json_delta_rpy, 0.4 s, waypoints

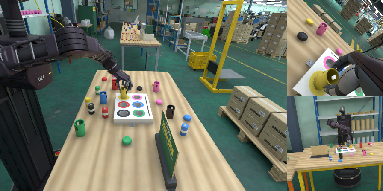R 485 103 948, 0 0 -100, 99 16 0, 34, tips 13 15 105, 20 61 105, 5 60 105, -8 35 47, -18 35 43. Base. Camera 621 -672 1343, -3 88 -48, 100 7 7

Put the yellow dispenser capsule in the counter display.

{"arm": {"position": {"x": 0.1, "y": 0.9, "z": -21.0}, "grip": 0.23, "thumb": {"thumb_x": 0.6, "thumb_y": 17.3, "thumb_z": -3.7}, "index": {"index_x": -1.2, "index_y": -9.4, "index_z": -2.0}, "middle": {"middle_x": -0.1, "middle_y": -8.3, "middle_z": -2.7}, "ring": {"ring_x": -0.1, "ring_y": 0.2, "ring_z": 0.0}, "little": {"little_x": 0.3, "little_y": 0.0, "little_z": -0.1}}}
